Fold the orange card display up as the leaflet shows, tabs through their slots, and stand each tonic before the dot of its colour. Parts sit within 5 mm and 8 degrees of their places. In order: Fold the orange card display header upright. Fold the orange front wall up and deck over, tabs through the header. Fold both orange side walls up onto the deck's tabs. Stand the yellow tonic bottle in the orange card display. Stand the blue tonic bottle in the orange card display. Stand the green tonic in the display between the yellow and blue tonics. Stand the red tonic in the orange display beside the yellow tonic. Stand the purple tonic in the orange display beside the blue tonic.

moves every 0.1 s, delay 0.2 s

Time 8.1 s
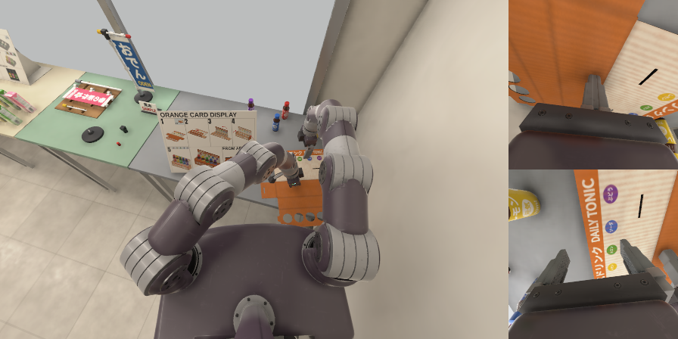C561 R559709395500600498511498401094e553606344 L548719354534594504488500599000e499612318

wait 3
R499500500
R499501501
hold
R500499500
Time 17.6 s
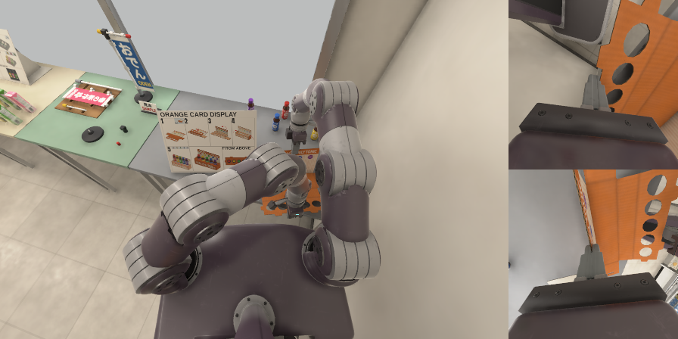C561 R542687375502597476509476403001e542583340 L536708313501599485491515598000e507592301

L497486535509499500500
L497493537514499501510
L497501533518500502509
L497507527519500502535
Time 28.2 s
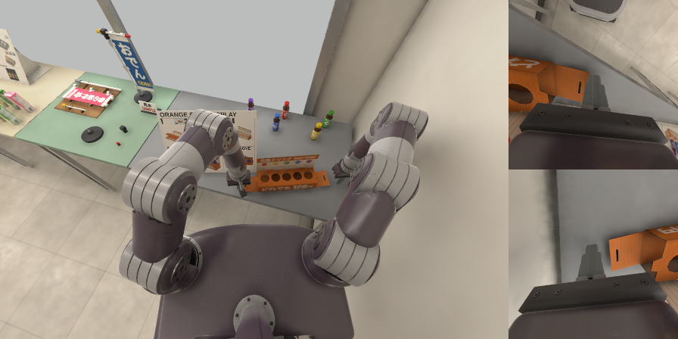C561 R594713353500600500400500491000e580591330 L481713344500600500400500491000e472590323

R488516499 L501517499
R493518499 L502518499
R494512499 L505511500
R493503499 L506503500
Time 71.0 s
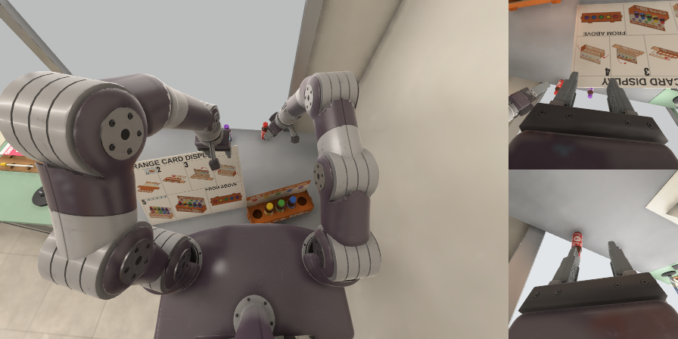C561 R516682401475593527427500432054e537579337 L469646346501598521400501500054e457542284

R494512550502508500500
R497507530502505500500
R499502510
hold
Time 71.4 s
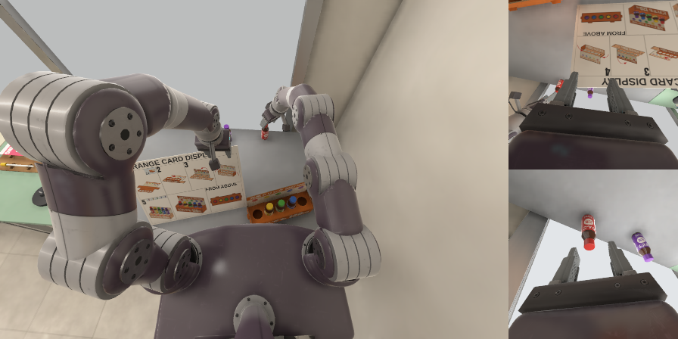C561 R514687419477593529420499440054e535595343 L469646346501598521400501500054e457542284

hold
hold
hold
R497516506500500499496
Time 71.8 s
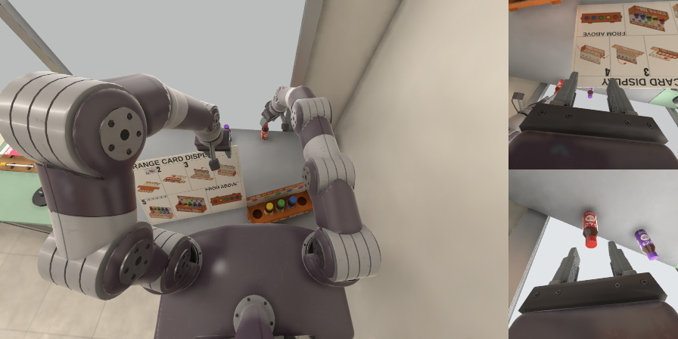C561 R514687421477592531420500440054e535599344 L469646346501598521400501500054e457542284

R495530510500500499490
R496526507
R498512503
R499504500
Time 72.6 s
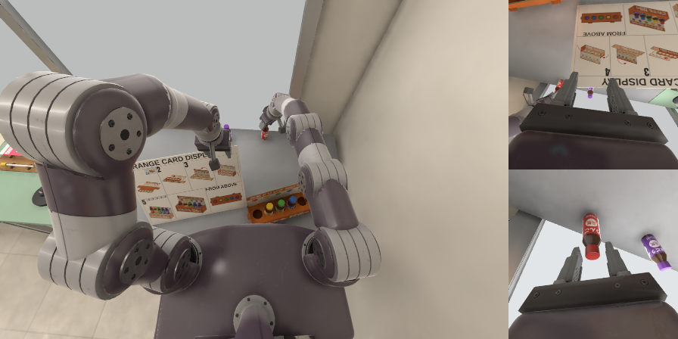C561 R512697424478593530420500440044e534613345 L469646346501598521400501500054e457542284

hold
hold
R500499499500500500478
hold
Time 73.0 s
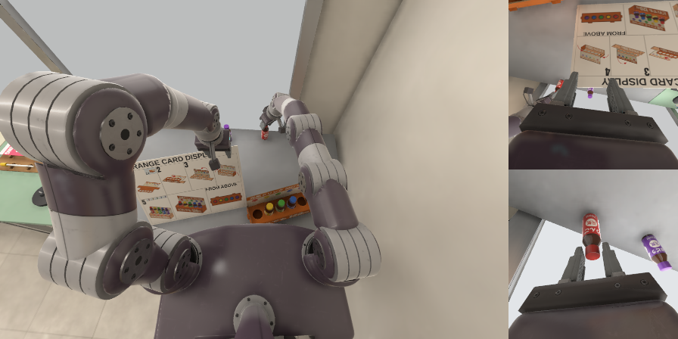C561 R512698424478593530420500440034e534614345 L469646346501598521400501500054e457542284

hold
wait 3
R500495499
R500489497
R499477486501497500500
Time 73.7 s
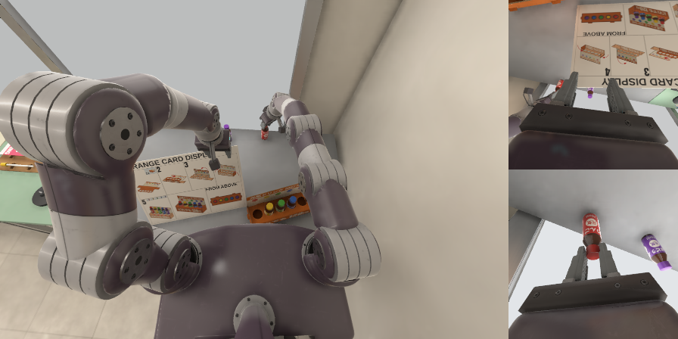C561 R512698424478593530420500440025e534614345 L469646346501598521400501500054e457542284

R497467472500493500500
R496461461500490500500
R496461455499488500500
R496462454499488500500
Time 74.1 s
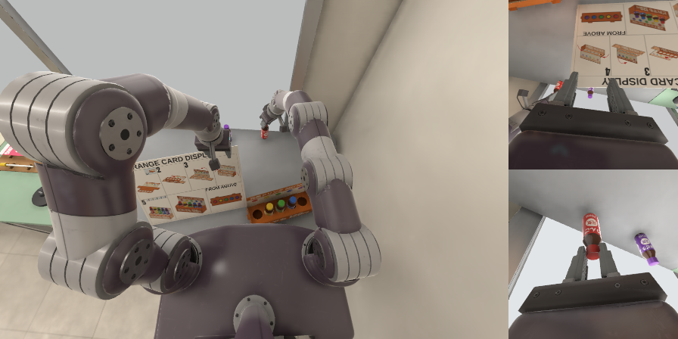C561 R511690419477592530423501437025e534599343 L469646346501598521400501500054e457542284

R495462454499488500500
R495462454499488500500
R495462454499488500500
R495463454499488500500
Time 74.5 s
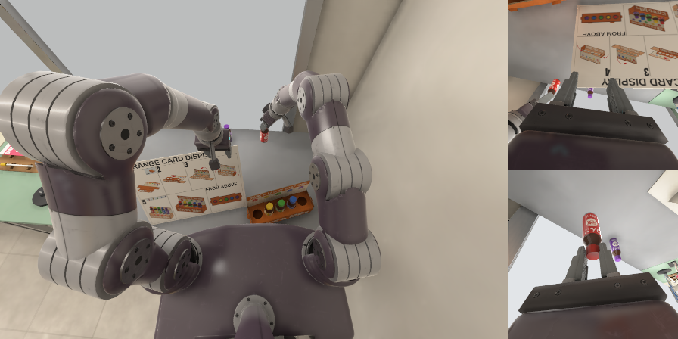C561 R510673400472592526434501425025e534574334 L469646346501598521400501500054e457542284

R495464454499488500500
R495468452499487500500
R494475450499487500500
R494486447499488500500
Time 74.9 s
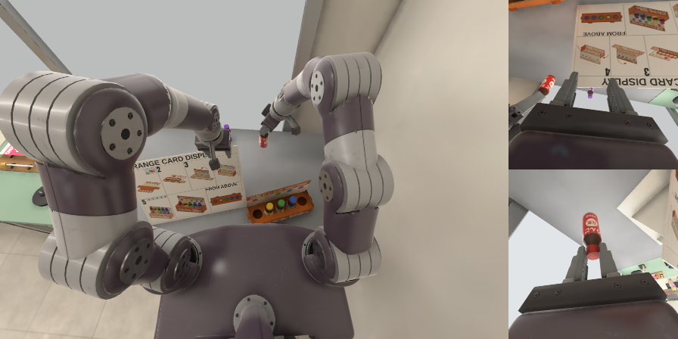C561 R508656379468592520450501413025e536553316 L469646346501598521400501500054e457542285

R494494443499488500500
R493498441499488500500
R493500441499488500500
R493500441499487500500
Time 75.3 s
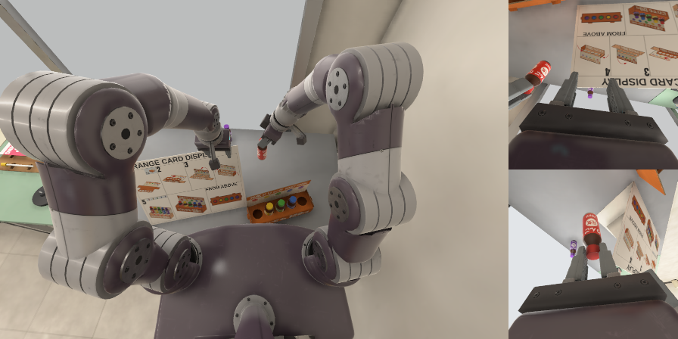C561 R506651359465593514464501407025e536546305 L469646346501598521400501500054e457542285

R494500440499487500500
R494499440500488500500
R494501442500488500500
R495509450499488500500
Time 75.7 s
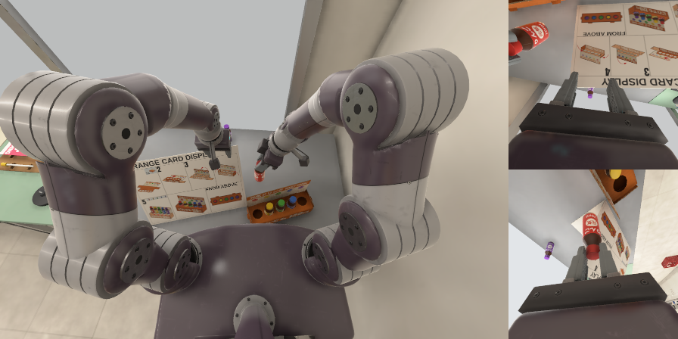C561 R503651335463593508481501402025e537541292 L469646346501598521400501500054e457542285

R496520462499488500500e494507501
R497535479499489500500e488519521 Le500500501
R498549493499490500500
R499555499500491500500
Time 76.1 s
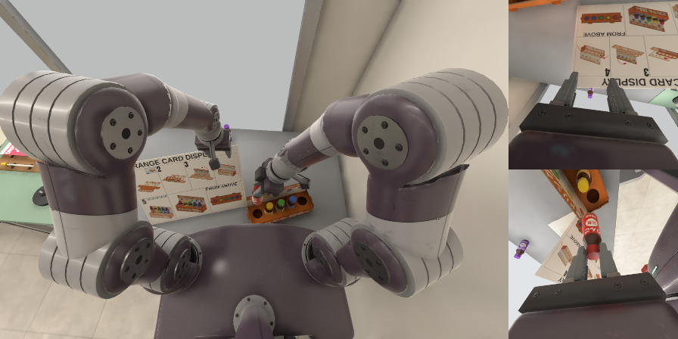C560 R501656315463593502498501400025e537541284 L469646346501598521400501500054e457542286

R501552499500492500500
R502532498500495500500
R501510499
R500500499501500500500
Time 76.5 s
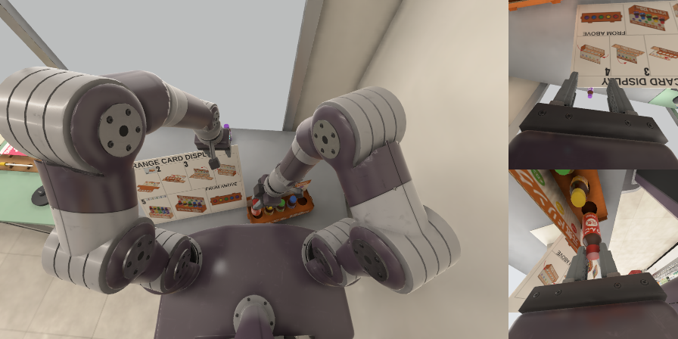C561 R501677312463593495512500401025e531557296 L469645346501598521400501500054e457541285

hold
hold
hold
hold
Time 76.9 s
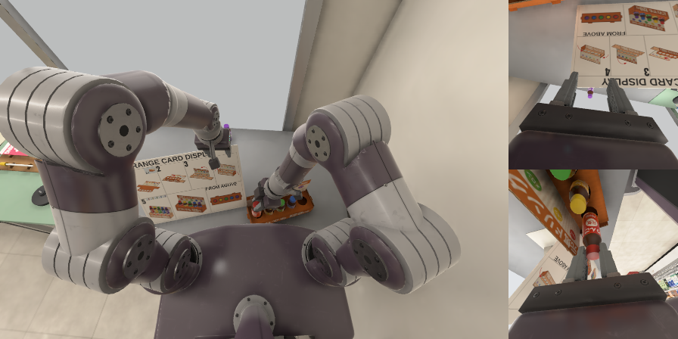C561 R501680312463593495513500401025e531559297 L469645346501598521400501500054e457541285

R501501500
R502504500
R502507500
R501512499
R500525500
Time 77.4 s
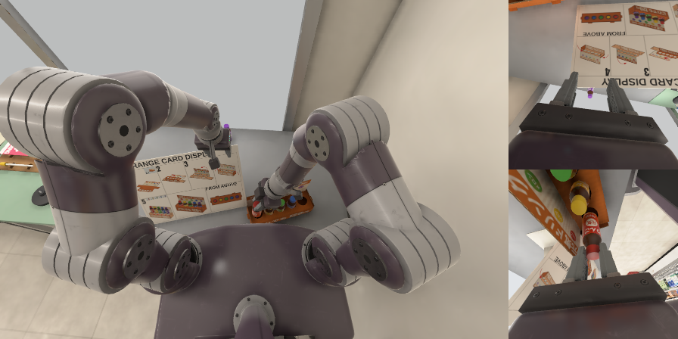C561 R502681312463593495513500401025e531560298 L469645346501598521400501500054e457541285

R500535500
R500529500
R500516500500500500513
R500507499
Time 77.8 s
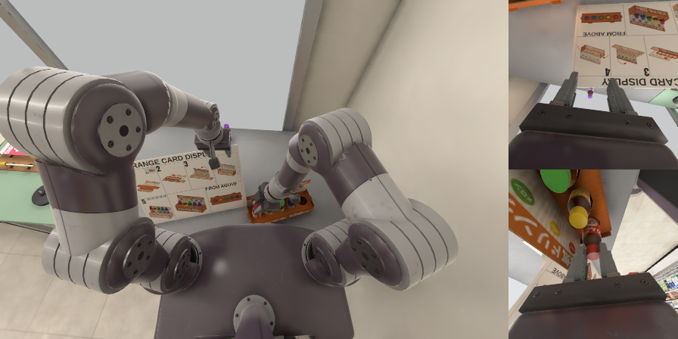C561 R502691312463593495513500401025e530570301 L469645346501598521400501500054e457541285

R500503499
hold
hold
hold
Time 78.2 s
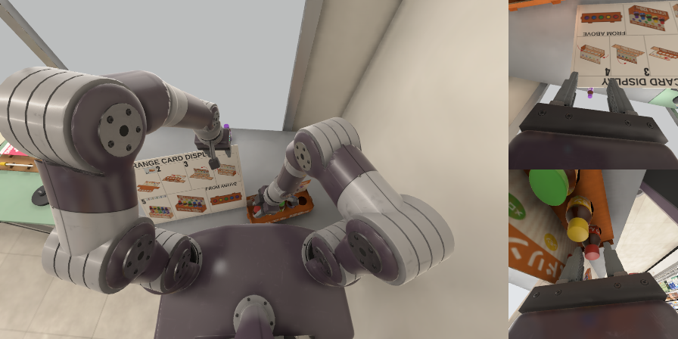C561 R502696313463593495513500401038e530575302 L469645346501598521400501500054e457541285

R507486500 L499499521
R515474500500501499503 L497499544501501500500
R527474502496505497500 L497500553501502500500
R537480503492510494500 L497500554502502500500
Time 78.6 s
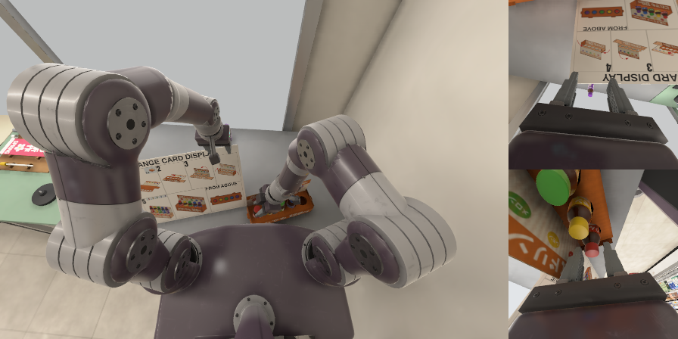C560 R504692313463593495513500401039e531573302 L469645353501598521400501500054e457542288

R543484502490513493500 L497500554502502500500
R546486501490514492500 L496501552
R547486500490514491500 L497508548502502500500
R546486500489514491500 L497518543
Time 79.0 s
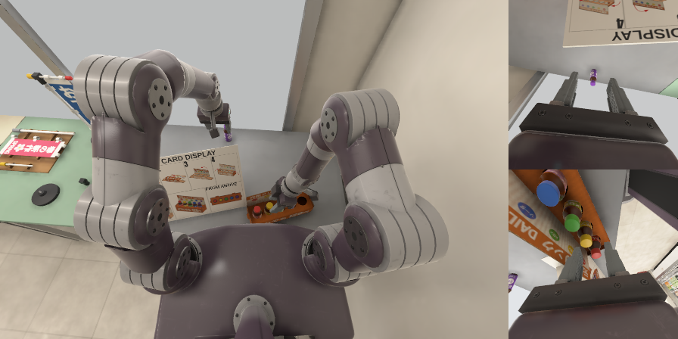C561 R519683314469594490498489401041e538562305 L467645375502598522400501503054e458549304

R546487499489514492500 L498529538502502501500
R545489497490515492500 L498537534
R539491495493516491500 L498541532503501500500
R532493493496516491500 L497541531503502500500
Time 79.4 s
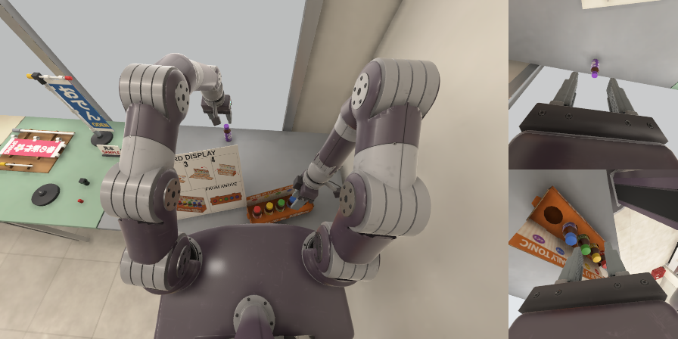C561 R538677314476595482476476406041e549554312 L466655393502597522400500506054e458561319

R527495492497517492500 L497541531
R525496492498518493500 L497541532502502500500
R525496492499518492500e512496489 L497541533
R526496492499518492500 L498539530502501500500
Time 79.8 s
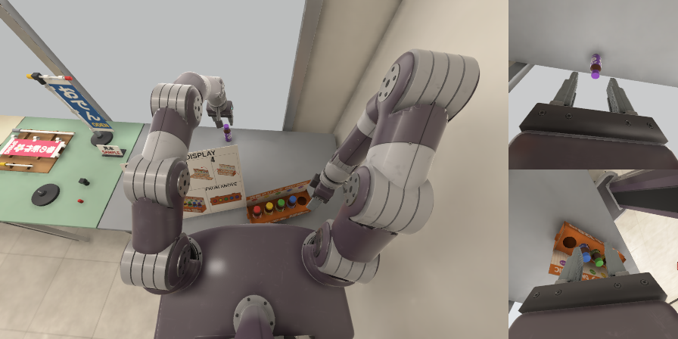C561 R553674312482597482448475418041e559550309 L464675409502597524400500509054e458586335

R525497490499518492500e509498486 L499524518e500533509
R525497490499517492500e509498486 L499508506
R525496489499517493500
R526496489499518493500
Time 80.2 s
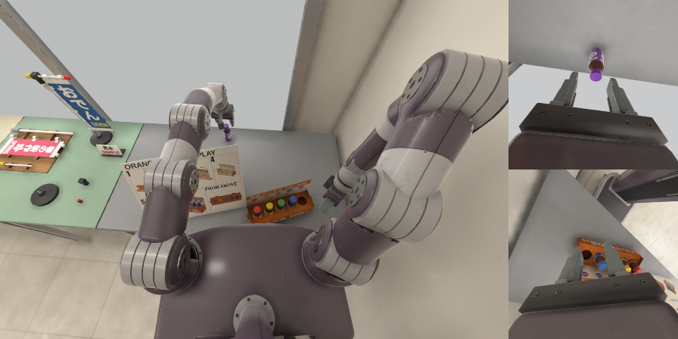C561 R562673308488598484428480433041e563548304 L464685417502597525400500510054e458600339

R526497491499518492500
R525497491499518492500
R525496491499518492500
R524496491499517493500
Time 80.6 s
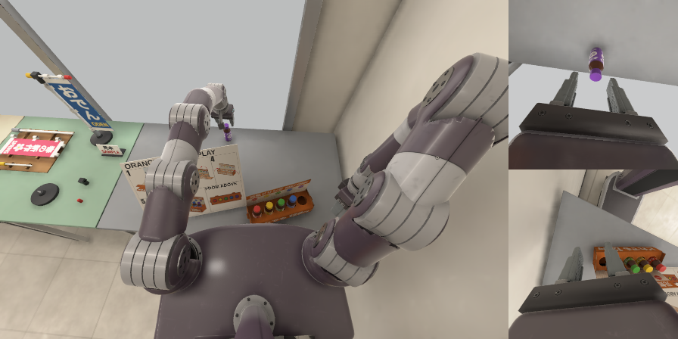C561 R573671305493599486412488454041e567547300 L464685418502597525400500510054e457600340

R515497493499510495500
R505498496500504498500
hold
hold
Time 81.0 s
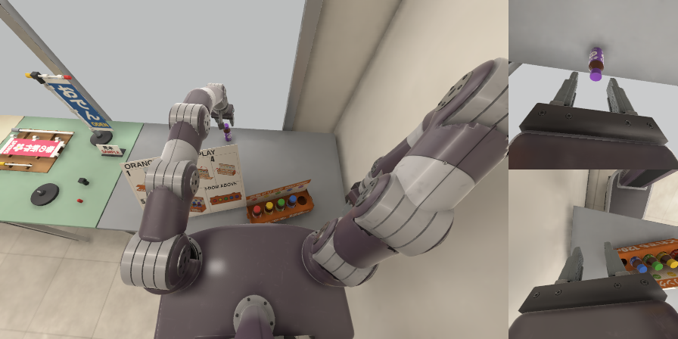C561 R581670303498599486404494472041e569546296 L464685418502597526400500509054e457600340

hold
hold
L497506503
L495515507501501499496
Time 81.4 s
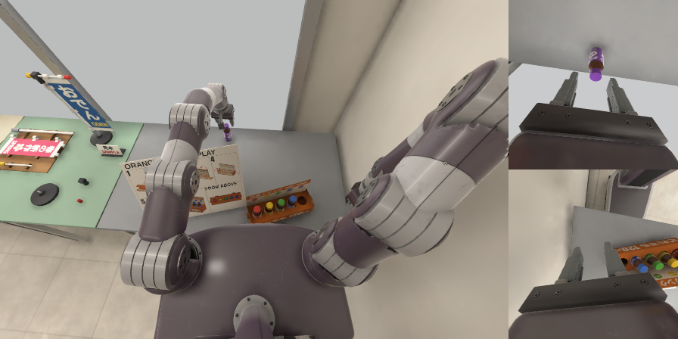C561 R581670303498599486404494472041e570546295 L464685417502597525400500509054e457600340

L496520507
R499499500 L498519505500500500491
L499514503
L500509501
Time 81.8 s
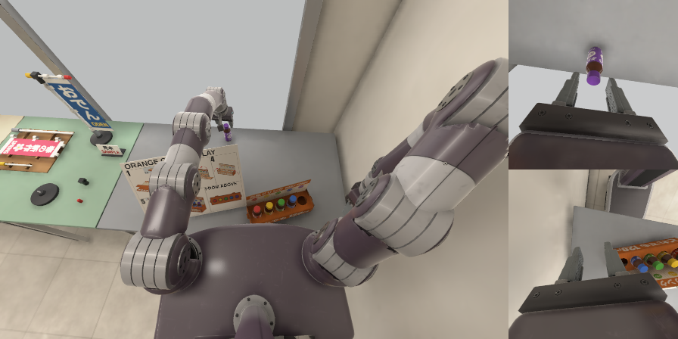C561 R581670303498599486404494472041e570546295 L463692420503597526401501510043e456609341

L500503500
hold
hold
L499499499501500500490
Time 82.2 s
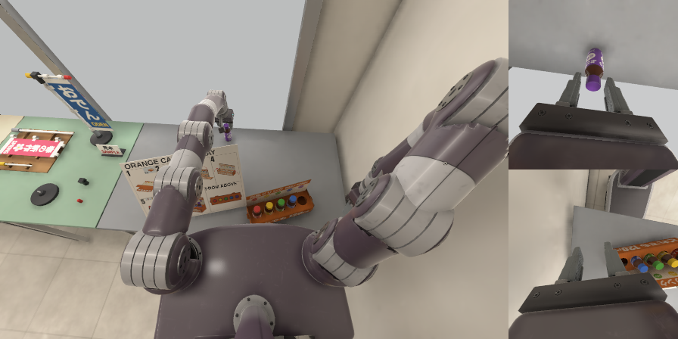C561 R581670303498599486404494472041e569546295 L462696421503597525400500510044e456617341

hold
hold
hold
L500499499500500500478
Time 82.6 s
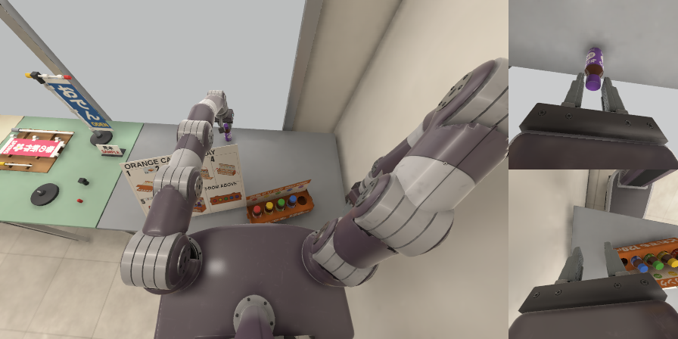C561 R581670303498599486404494472041e569546295 L462695421503596526401500510034e456616341

hold
hold
hold
hold
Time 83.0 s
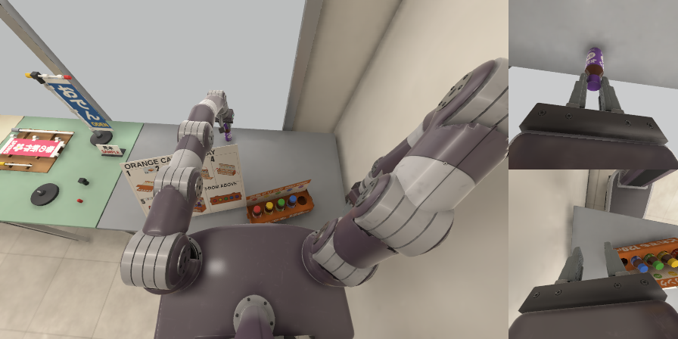C561 R581670303498599486404494472041e569546296 L463695422502596526400500510025e457617341

hold
L499495498
L500489497
L506475491500502499500
L514462484500503500500
L519454477500504500500
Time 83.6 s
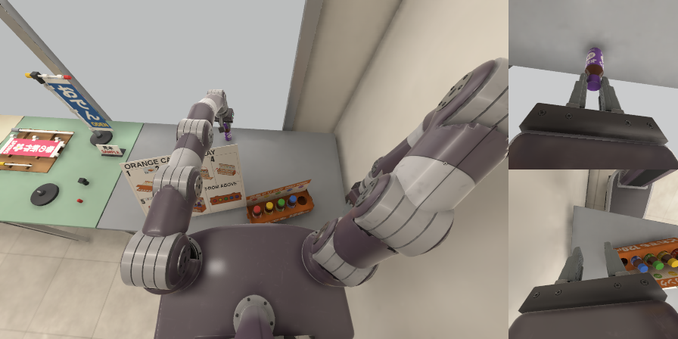C561 R581670303498599486404494472041e570546295 L463694421503597526401500510025e457614341

L521452473499504500500
L522452473499504500500
L522453474499505500500
L522453474499505500500
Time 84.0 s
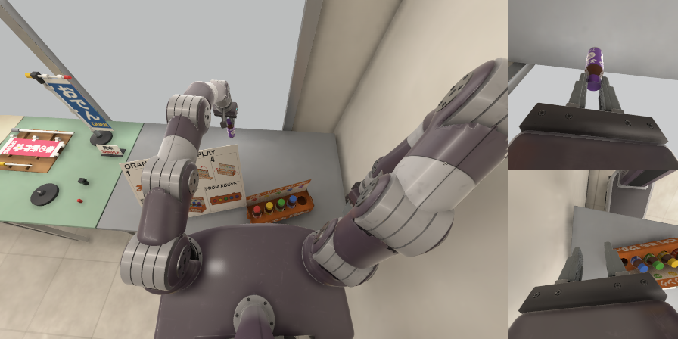C561 R581670303498599486404494472041e569546295 L470677413504596526401500515025e460589337

L522454473500505500500
L525460471500505500500
L528468468499505500500
L532480464499505500500
